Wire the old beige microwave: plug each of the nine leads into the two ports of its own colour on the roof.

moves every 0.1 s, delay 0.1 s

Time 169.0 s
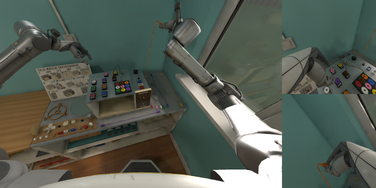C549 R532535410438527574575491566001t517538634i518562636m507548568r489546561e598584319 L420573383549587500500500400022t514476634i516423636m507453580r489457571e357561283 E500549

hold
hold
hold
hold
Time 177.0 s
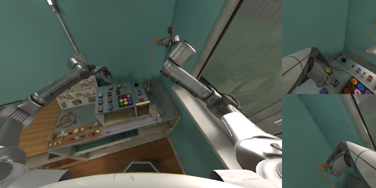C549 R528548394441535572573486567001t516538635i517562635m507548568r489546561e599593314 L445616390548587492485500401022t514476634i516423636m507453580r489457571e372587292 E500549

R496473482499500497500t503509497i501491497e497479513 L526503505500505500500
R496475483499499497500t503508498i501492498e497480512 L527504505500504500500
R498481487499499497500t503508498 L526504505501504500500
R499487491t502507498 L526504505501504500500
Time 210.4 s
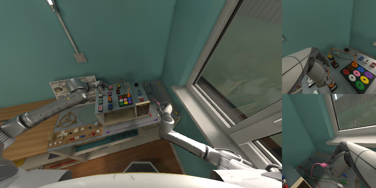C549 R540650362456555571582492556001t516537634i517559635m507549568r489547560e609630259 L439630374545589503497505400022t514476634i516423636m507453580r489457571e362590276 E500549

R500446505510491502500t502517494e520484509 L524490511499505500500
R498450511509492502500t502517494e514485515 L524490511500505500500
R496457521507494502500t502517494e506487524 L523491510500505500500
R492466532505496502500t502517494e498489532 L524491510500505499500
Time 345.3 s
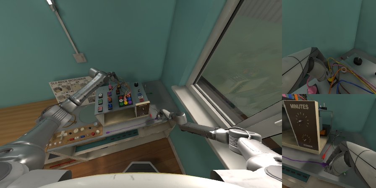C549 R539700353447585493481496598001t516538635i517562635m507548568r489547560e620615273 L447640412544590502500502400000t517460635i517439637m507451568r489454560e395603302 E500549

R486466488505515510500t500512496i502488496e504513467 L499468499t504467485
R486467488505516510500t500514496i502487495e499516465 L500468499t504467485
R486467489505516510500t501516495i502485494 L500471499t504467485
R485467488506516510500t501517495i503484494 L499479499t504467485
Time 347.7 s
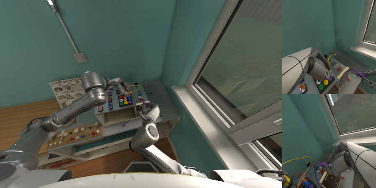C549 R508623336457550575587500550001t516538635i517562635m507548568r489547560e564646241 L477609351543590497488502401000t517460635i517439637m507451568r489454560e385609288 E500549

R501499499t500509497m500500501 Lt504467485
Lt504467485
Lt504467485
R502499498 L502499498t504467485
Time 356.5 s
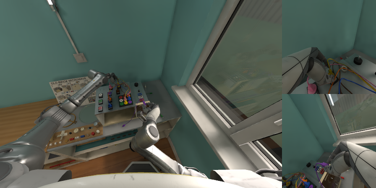C549 R508622335457550575587500550001t516538635i517562635m507548569r489546561e564646240 L447644413548588502500502400015t515471634i516428636m507453580r489457571e395604302 E500549

Rt499509498 L500495499
Rt499509498 L501498499
Rt499509497 L501499499
Rt499509497
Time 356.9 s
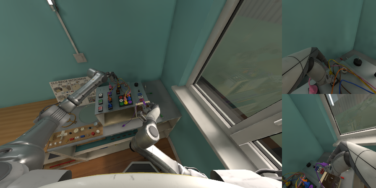C549 R508622335457550575587500550001t516538635i517562635m507548569r489546561e564646240 L447642413548588502500502400015t515471634i516428636m507453580r489457571e395604302 E500549

Rt499509497
Rt499509497 Lt500497500i500505500
Rt499509497 Lt501495500i501507500
Rt499509498 Li501507499
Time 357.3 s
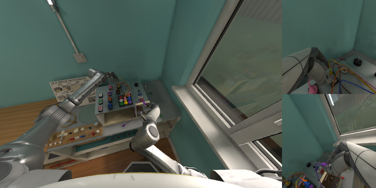C549 R508622335457550575587500550001t516538635i517562635m507548569r489546561e564646240 L447642413548588502500502400012t515470634i516430636m507453580r489457571e395604302 E500549

Rt499509498 Lt501496500i501507499
Rt499509498 Lt500496500i500506500
Rt499509497 Lt501496500
Rt499509497 Lt501496500
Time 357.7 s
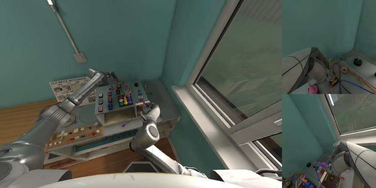C549 R508622335457550575587500550001t516538635i517562635m507548569r489546561e564646240 L446642413548588502500502400003t516464634i517438636m507453580r489457571e395604302 E500549

Rt499509497 Lt501496500
Rt499509497 Lt500497499i501505498
Rt499509497 Lt501490496i502514495m500500497r500499498
Rt499509498 Lt500499500i500499500m500500501r500500501
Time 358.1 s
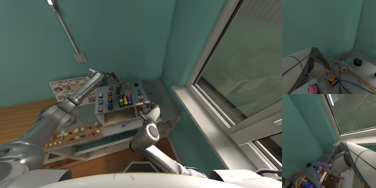C549 R508622335457550575587500550001t516538635i517562635m507548569r489546561e564646240 L446642413548588502500502400000t517460634i518441635m507453580r489457571e395604302 E500549

Rt499509498 Lt500494498i501505498m500500499r500500499
Rt499509498 Lt501485495i502514494m500500498r500500498
Rt499509497 Lt503476490i505524489
Rt499509497 L501502498t502477491m500500497r500500497
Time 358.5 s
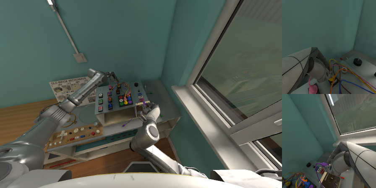C549 R508622335457550575587500550001t516538635i517562635m507548569r489546561e564646240 L447642413548588502500502400000t517459633i518442635m507453578r489456569e395604302 E500549

Rt499509497 L500509497t502478491i504522490m500500497r500500497
Rt498509497 L499515496t502479492i504520491m500500497r500500497
Rt498509497 L499521496t502481493i504519492m500500497r500500497
Rt498509497 L500523496t502483493i503518492m500500497r500499497
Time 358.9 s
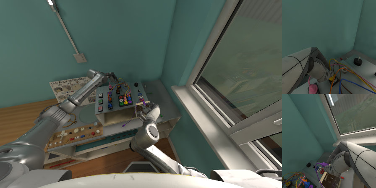C548 R508622336457550575587500550001t516538635i517562635m507548569r489546561e564646242 L446645414548588503500504400000t517458633i518443635m507453574r489456565e395605302 E500549

Rt498509498 Lt501484494i503516493m500500497r500499497
Rt498509498 L500515498t501485495i503515494m500500497r500499497
R499500501t498509498 L501507500t501483494i502517493m500500497
Rt498509497 L502503500t502480493i503519492m500499497r500499498
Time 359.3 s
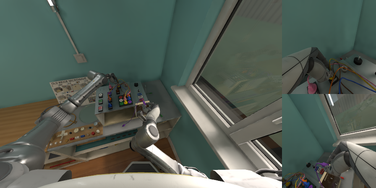C548 R508623336457550575587500550001t516538635i517562635m507548569r489546561e564646242 L446645414548588503500504400000t517459633i519443635m507452571r489455562e395605303 E500549

Rt498509497 L502503500t502480492
Rt498509497 Lt502481493i503517493r500498499
Rt498509497 Lt502483494i503514494
Rt498509497 Lt501485495i502513495
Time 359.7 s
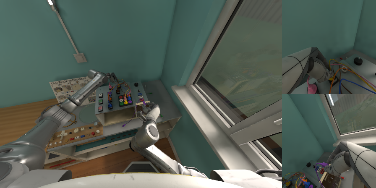C549 R508622336457550575587500550001t516538635i517562635m507548569r489546561e564646241 L447645414548588502500502400000t517460634i518444635m507452568r489454560e396605302 E500549

Rt498509497 Lt501487496i502511496
Rt498509497 Lt501488496i501510496
Rt498509498 Lt501489497i502508497
R502498500501499499500t498509498 Lt501492498i501506498r500501501
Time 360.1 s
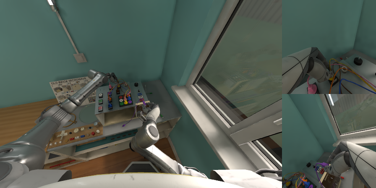C549 R508622336457550575587500550001t516538635i517562635m507548569r489546561e564646241 L446645414548588502500502400000t517460634i518444635m507452568r489453560e396605302 E500549

R504494500502497499500t498509498 L501502498t499501499i499495500m500501505r500502504
R506489500503494499500t498509497i501492498e520498511 L501501499t498512500i498484501m500503507r500504508
R510483500505491498500t498509497e532495517 L501500499t498515500i498480500m500501506r500502507
R513479500507489497500t498509497e538493516 L502497499t497516500i498483500m500500503r500501506
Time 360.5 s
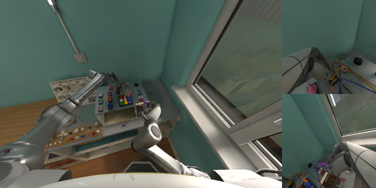C549 R510619336453548574583497555001t516538635i517562635m507548569r489546561e572645244 L446645413548588502500502400005t516466634i517435635m507454574r489456566e396605302 E500549

R514476500507488496500t498509497e538491513 Lt499507500i499492500m500500502r500500504
R515476500507489497500t498509497e537490512 L501496497m500500502
R516476502507490498500t498509497 L501494498m500500502
R518478505505493498500t498508497 L501487499i500501500m500500502
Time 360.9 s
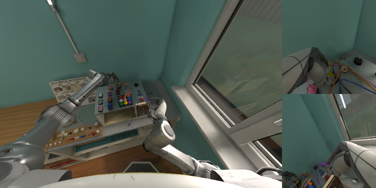C549 R515609336443543570573487567001t516538635i517562636m507548569r489546561e587641249 L446644413547588502500502400022t514476634i516422635m507454576r489457571e395604301 E500549

R522480509503496499500t498508498 L501477500m500500502
R526482513502499500500t498508498e524489513 L500473499m500500502
R527483514502501501500t498509498e522489513 L500473498m500499502
R527483514501502501500t498509497e519489512 L501479499
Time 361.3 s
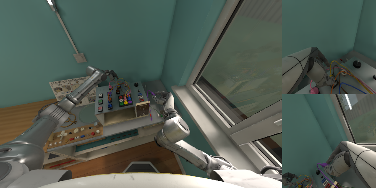C549 R524601341440541569569483570001t516538635i517562636m507548569r489546561e598637254 L446635413547588502500502400022t514476634i516423635m507454579r489457571e393601302 E500549

R527483513501503501500t498509497e518489511 L501487499
R527483514501503501500t498509497
R525482516501502501500t498509497
R519479519t498509498 L500499499
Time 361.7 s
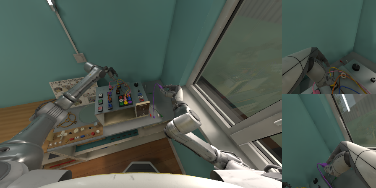C549 R535594348441540571571484568001t516538635i517562636m507548569r489546561e605632258 L446631413547588502500502400022t514476634i516423635m507453580r489457571e392600303 E500549

R510477523t498509498e505487532
R503475527t498510497i502490496e498486541
R497473530500501500500t498510497e493484545
R494471531t498511496i502489496m500500499r500501499e490483545
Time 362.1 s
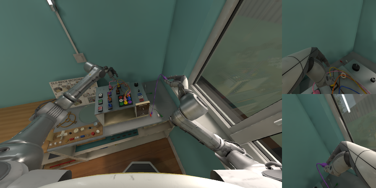C549 R539584359442539571572484568001t516538635i517561635m507548569r489546561e606626274 L446631413547588502500502400022t514476634i516423635m507453580r489457571e392600303 E500549

R494471531t498513496i502488496e489481544 L500499498
R495471530t499515495i502486495e490480541
R495471529t499517494i503484494e489479538
R494472526t499518493i503483493e489479534
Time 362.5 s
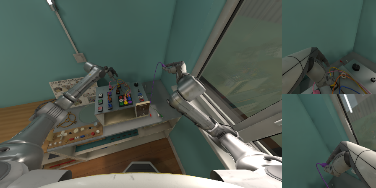C549 R536572372442539571572484568000t516538635i518561635m507548568r489547560e602617291 L446631413547588502500502400022t514476634i516423635m507453580r489457571e392600303 E500549

R494473520t499518493e490481529
R494474513t499518494e490482525 L502498498500501500500
R493475506t499515495i501486494e490484522 L505497498
R493476503t498510497i500491497e490485520 L510495497500503500500
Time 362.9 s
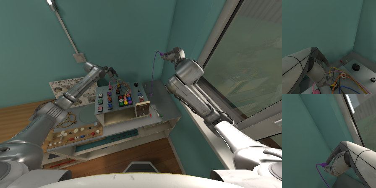C549 R533561381442539571572484568000t517539634i519561635m507548568r489547560e597610302 L447631412547588502499502400022t514476634i516423635m507453580r489457571e392600303 E500549

R493476503t498508498i500493498e490485519 L517492496500504500500
R493477504t498508498e490484519 L522490496500505500500
R493477504t498509497m500500501e490483518 L525489497500506500500
R494477503t498509497r500499501e490483517 L526489497500507500500
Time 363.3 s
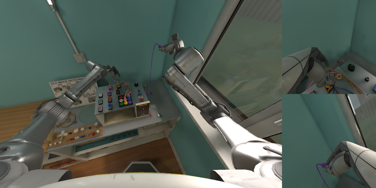C549 R530552383442539571572484567001t516538635i518562636m507548568r489547560e593603310 L454628411547588499493502400022t514476634i516423635m507453580r489457571e395598306 E500549

R493476503t498509497e490483516 L526489496500507500500
R493477503t498508498i501491497e490484515 L526488495500507500500
R493477503t498508498e490483515 L526488495499507500500
R495481502t498508498e492486512 L526489496499507500500
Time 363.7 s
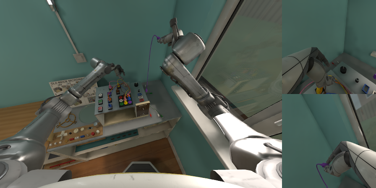C549 R527542385442539571572484567001t516538635i517562636m507548569r489546561e589595317 L465624410547588493483502401022t514476634i516423635m507453580r489457571e399596310 E500549

R497486501t498509497e495490508 L526490496500506499500
R498492500t498509497e497494504 L525493496500506499500
Rt498509497 L524499496500506500500
Rt498509497 L524504496500506500500
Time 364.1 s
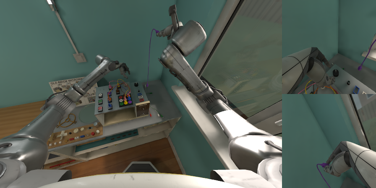C549 R525537386442539571572484567001t516538634i517562635m507548569r489546561e587592319 L476621409547588488474501403022t514476634i516423635m507453580r489457571e404594313 E500549

Rt498509497 L523507496500506500500
Rt498509498 L523509496500506500500
Rt498509498 L523511496500506500500
Rt498509498 L523511496500506500500
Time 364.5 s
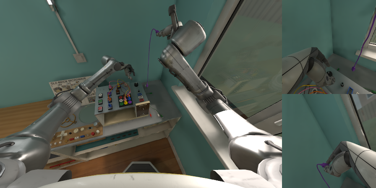C549 R525537386442539571572484567001t516538635i517562635m507548569r489546561e587592319 L485624407545588484465501406022t514476634i516423635m507453580r489457571e410595316 E500549

Rt498509497 L522510496500505500500
Rt498509497 L523510496500505500500
Rt498509497 L522510496500506500500
Rt498509497 L522510496500506500500
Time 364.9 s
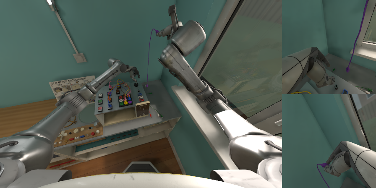C549 R525538386442539571572484567001t516538635i517562635m507548569r489546561e587592319 L495629406544588480457500410022t514476634i516423635m507453580r489457571e417596318 E500549

Rt498509497 L521510496500505500500e518496507
Rt498509497 L518508496500504500500
Rt498509498 L513505497500503500500
Rt498509498 L508503498
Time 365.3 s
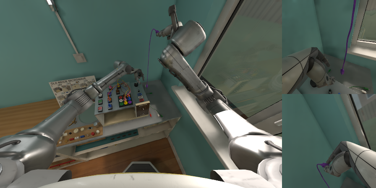C549 R525538386442539571572484567001t516538634i517562635m507548569r489546561e587592319 L503634405542588476451500413022t514476634i516423635m507453580r489457571e423595320 E500549

Rt498509498 L502500498500501500500
Rt498509497
Rt498509497
Rt498509497
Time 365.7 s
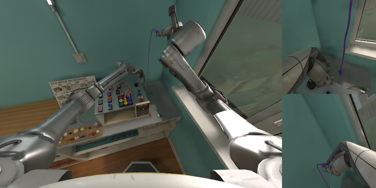C549 R525538386442539571572484567001t516538635i517562636m507548569r489546561e587592319 L505634405542588475450500414022t514476634i516423635m507453580r489457571e423595320 E500549

Rt498509497 L500499499
Rt498509497
R499499498t498509497
Rt498508498
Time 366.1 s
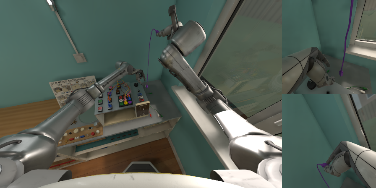C549 R525538386442539571572484567001t516538635i517562635m507548569r489546561e587592319 L505634405542587475450500414022t514476634i516423635m507453580r489457571e423595320 E500549

Rt498508498
Rt498509498
Rt498509497
Rt498509497 L500500497t500499500i500502500
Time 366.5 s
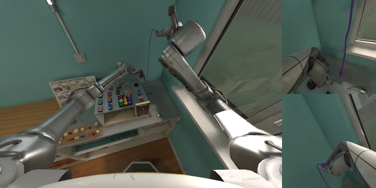C549 R525538386442539571572484567001t516538635i517561635m507548569r489546561e587592319 L505634405542587475450500414022t514476634i516423635m507453580r489457571e423595320 E500549

Rt498509497 L504503493501498499500
Rt498509497 L509507489501495497500t500491498i501509498m500500499r500500499
Rt498509498 L513512484501494497500t500499500i500502500m500500501r500500501
Rt498509498 L516512482501494497500t500498500i500502500r500500501
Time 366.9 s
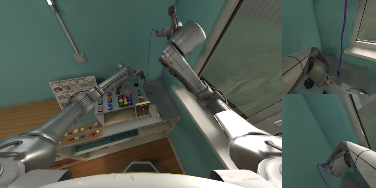C549 R525538386442539571572484567001t516538635i517561635m507548569r489546561e587592319 L508638401545587479455502411014t515471633i517429635m507453579r489457571e423601316 E500549

Rt498509498 L515508485501496498500t500490498i501511498m500500499r500500498
Rt498509497 L511502491501498498500t500501500i500499500m499500500r500500499
Rt498509497 L505500496t500502501r499500500
Rt498509497 Lr500500501
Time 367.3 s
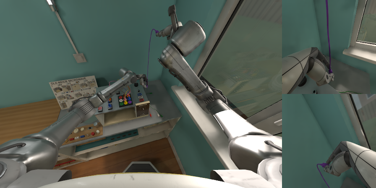C549 R525538386442539571572484567001t516538635i517561635m507548569r489546561e587592319 L513640398548586482458504409013t515470633i517429635m506453580r489457570e424606313 E500549

Rt498509497 Lr500500501
Rt498509497
Rt498509497
Rt498509498
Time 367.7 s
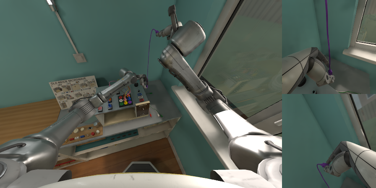C549 R525538386442539571572484567001t516538635i517561635m507548569r489546561e587592319 L513640398549585482458504409017t515473634i517427635m506453580r489457571e424606313 E500549

Rt498509498 L499498498
Rt498509498
Rt498509497 L498499499
Rt498509497
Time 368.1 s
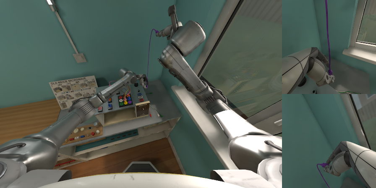C549 R525538386442539571572484567001t516538635i517561635m507548569r489546561e587592319 L513640398548586482458504409017t515473634i517427635m506453580r489457571e423606313 E500549

Rt498509497
Rt498509497
Rt498509497 L500499498499500501500t501495500i500502500
Rt498509497 L501499497498500501500t501494500i499504500
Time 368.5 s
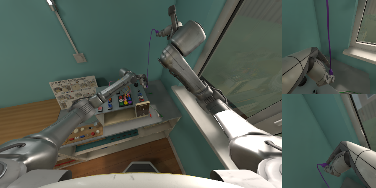C549 R525538386442539571572484567001t516538635i517561635m507548569r489546561e587592319 L512640398548586481458503409016t515472634i517427635m506453580r489457571e423605313 E500549

Rt498508498 L501499497498500500500t501494500
Rt498508498 Lt501495500i500504500
Rt498509498 L500499498t501496500i501504500
Rt498509497 Lt501496500i501504500
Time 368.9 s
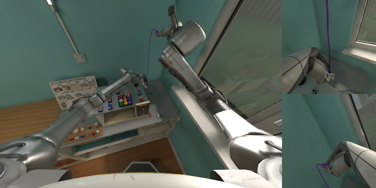C549 R525538386442539571572484567001t516538635i517561635m507548569r489546561e587592319 L513640397548585480458502409006t516465634i517431635m506453580r489457571e424605314 E500549

Rt498509497 Lt501496500i500504500
Rt498509497 Lt501496500i500504500
Rt498509497 Li500504500
Rt498509498 Lt500499500
